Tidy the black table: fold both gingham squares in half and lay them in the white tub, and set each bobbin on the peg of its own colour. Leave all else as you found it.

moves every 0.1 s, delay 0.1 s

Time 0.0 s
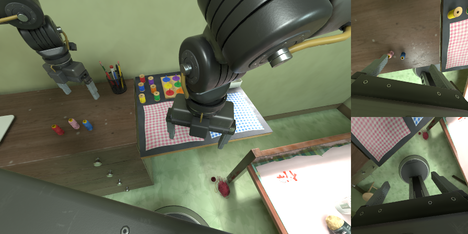C552 R513582295500600500597500477110e573497298 L413596352500600500597500477110e372515308

hold
B505500502
B518500507
B533500513
B545501518
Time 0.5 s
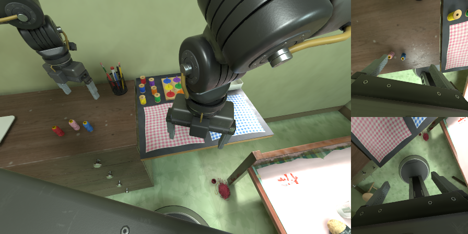C551 R513582296500600501597500477110e573497298 L413596352500600501597500477110e372515309

B548501519
B542501516
B529500511
B513500505
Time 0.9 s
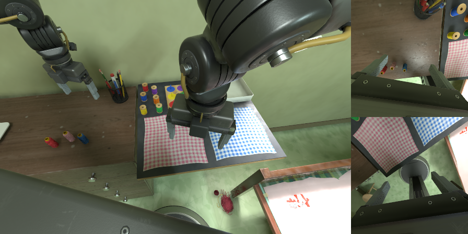C552 R513583295500600499597500477110e573497294 L413597351500600499597500477110e372515305

hold
hold
hold
hold
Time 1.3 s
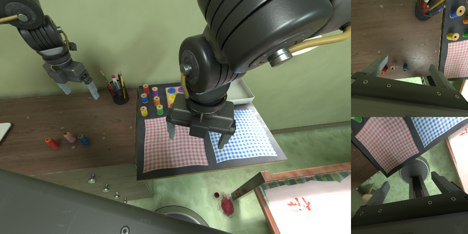C552 R513582296500600500597500477110e573497299 L413596352500600500597500477110e372515309

hold
hold
hold
hold
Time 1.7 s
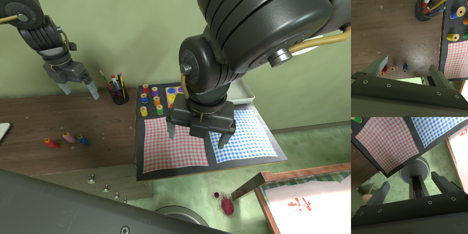C552 R513582295500600500597500477110e573497298 L413596351500600500597500477110e372515308

hold
hold
R504514512500511500460e501501500 L519509492500511500460
R509527523500523500460e503510506 L538518482500523500460
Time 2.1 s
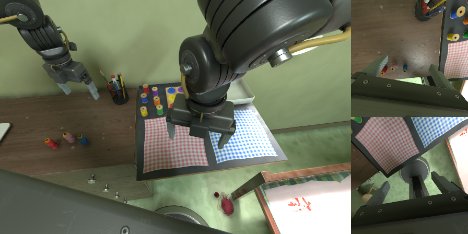C552 R513583296500600500597500476110e573497298 L413597351500600500597500477110e372515308

R513535530500529500460e506521513 L549523478500529500460
R513535531500529501461e507527516 L550523479500529500500
R512535531500530500500 L550523478500530500464
R511535530501530500500 L550523477500530499500
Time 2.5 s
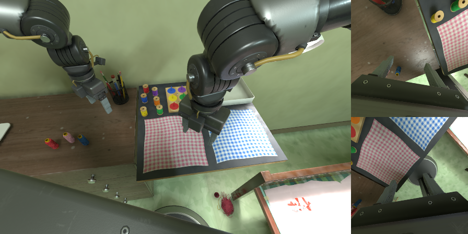C552 R516594306500600499584500446070e575504302 L429604344499600500584501446082e380515315

R511535529501529500500 L549523477499530499500
R512535530501529500500 L549523478499530499500e542512530
R512535531500530500500 L550523478500530499500e546516530
R512535531500530500500 L550523478500529499500
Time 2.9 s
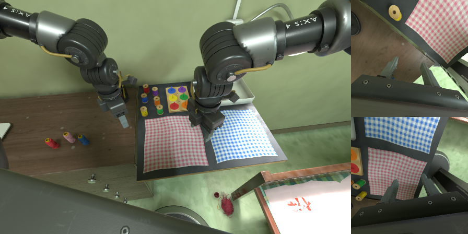C552 R522610319500600499551500414060e577516308 L451615334500600500550500414060e396517328

R511535530501529500500 L549523478500529500500
R510533527501527500500 L546522479500527500500
R507521518501518500500 L530514486500518499500
L512505494
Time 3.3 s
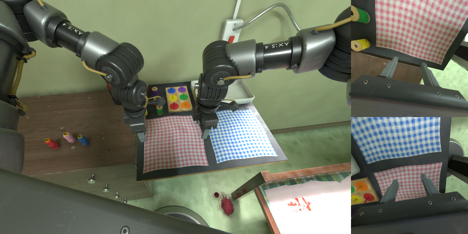C552 R525622330500600499518499402060e578529311 L468623327499600500518500402060e418523338

R499500501
hold
L500500500500500500500
hold
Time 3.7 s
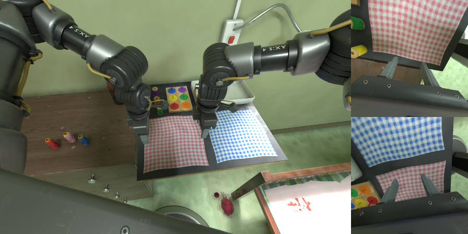C552 R526624332500600500511500401060e579531312 L472624325500600500511500401060e421524339

hold
hold
hold
R499499499 L499499500
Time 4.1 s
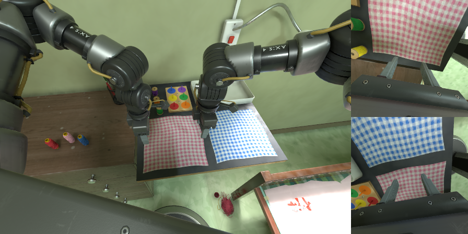C552 R526625332500600500511500401060e578530312 L471625325500600500511500401060e421524339

L499499500
hold
hold
R500516500 L499516500
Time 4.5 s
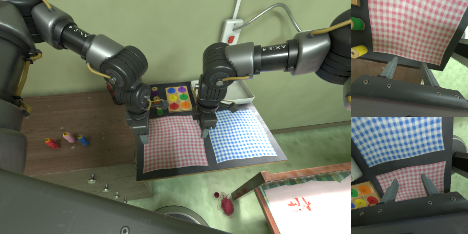C552 R526624331500600500511500401060e578530312 L471624325500600500511500401060e420524339

R500531500 L499532500
R500538500 L499538500e507529508
R500532501 L500532501
R500521500 L500521499
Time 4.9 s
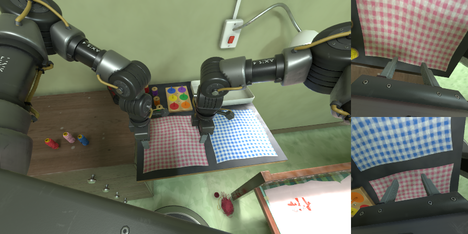C552 R526634331500600500511500401060e577537313 L471634325500600500511500401060e422532341

R500512499500500500488 L500512498500500500488
R500505499 L500505499
R500503500500500500480 L500504500500500500490
hold
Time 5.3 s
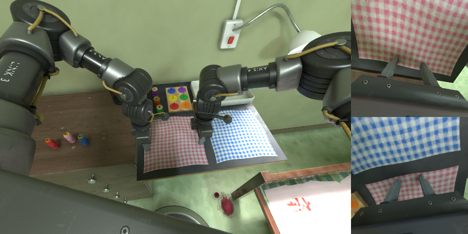C552 R526640332500600500511500401048e576542314 L471640325500600500511500401060e423537343

R500504500500500500490 L500504500500499500490
R500504500500500500490 L500504500500499500490
R500503501500500500490 L500504500500500500490
R500504501500500500490 L500504501500500500490
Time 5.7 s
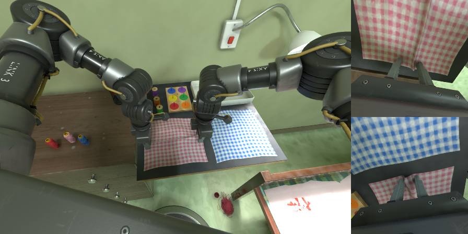C552 R526640332500600500511500401027e576542314 L471640325500600500512500401041e423537343

R500504501500500500490 L500504501500500500490
R500504501500500500490 L499504501500500500490
R500503501500500500491 L499504502500500500490
R500502501500500500491 L499503502500500500490
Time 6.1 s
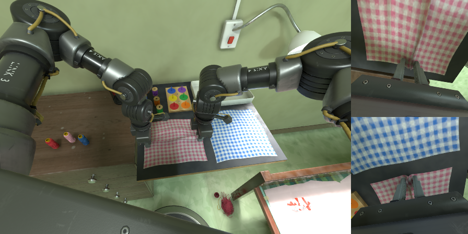C552 R526640332500600500511500401018e576542314 L471640325500600500511500401023e423537343

R500501501500500500491 L499502502500500500490
R500498501 L500499501500500500493
R500494501 L500495500500500501494
R500487500500500500495 L500487500500500500495
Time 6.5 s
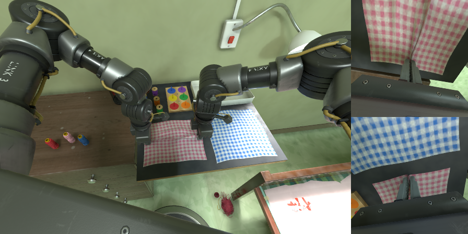C552 R526639332500600500511500401007e577542314 L471640325500600500511500401004e422537342

R501483499 L500482500
R501487499 L499486499
R500494500
hold
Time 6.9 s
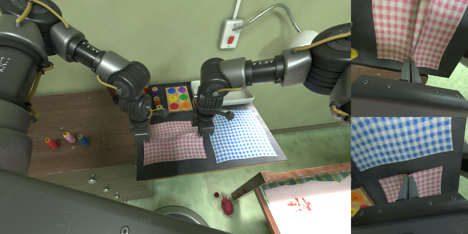C552 R526635332500600500512500401002e577538313 L471635325500600500511500401002e421533342

hold
hold
hold
L500500500
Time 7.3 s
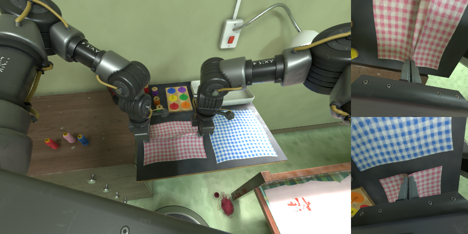C552 R526634332500600500512500401002e577538313 L471634325500600500511500401002e421533341

hold
hold
hold
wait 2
L501500500
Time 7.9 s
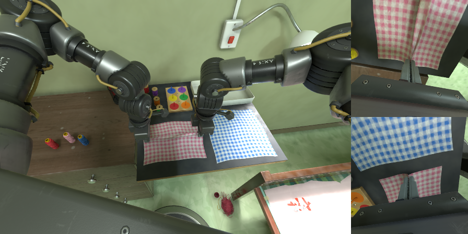C552 R526634332500600500512500401002e577538313 L471634325500600500511500401002e421533341

R501501500
hold
R501500500
hold
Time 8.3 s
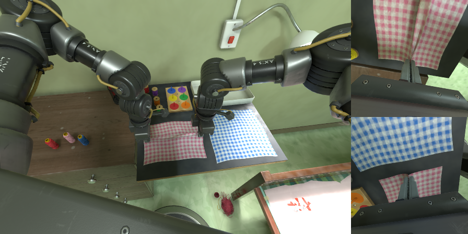C552 R526635332500600500512500401002e577538313 L471634325500600500511500401002e422533341

hold
R500481500 L500482499
R501463500 L500463500
R502452501 L501452501500500501500e496457487
R505454503501500500500 L503454503501500501500
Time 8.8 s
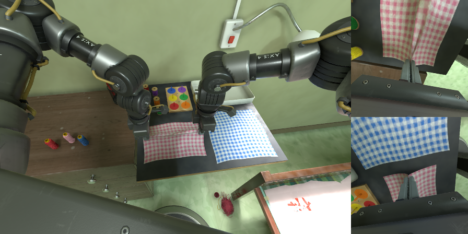C552 R526628332500600500511500401002e578533312 L471628325501600500511500401002e420527339

R512457514506500501500 L510458514506499501500
R520461526511500501500 L518461525511499502500
R527468536514500501500 L526468534514500503500
R532474541515500502500 L531474540516500503500
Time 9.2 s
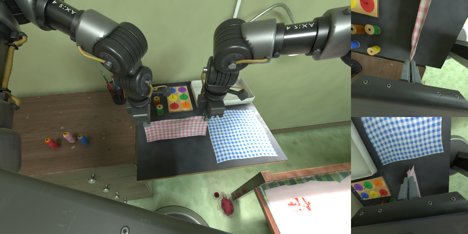C552 R529612335499600505512506401002e584521308 L474612329500600505512505401002e423512335

R535483545515500502500e527491489 L534483544515500502500e539487497
R536491547513500501500 L535491546513499501500e539495499
R536497548512499501500 L535497548512499501500e540502501
R537500549512499501500 L535501549511500501500e541507501
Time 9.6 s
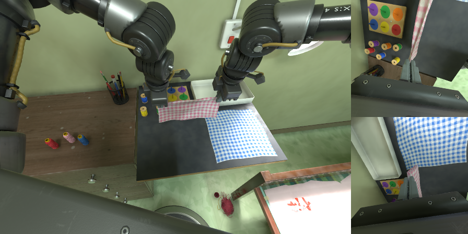C552 R541603352496597525511525404002e594517304 L486603345497597524512525404002e437506334

R538501549512500501500 L536501549512500502500
R538502549511500501500 L536501548512500502500
R537501549511500501500 L536501548512500501500
R537501549512500501500 L536501549512500501500
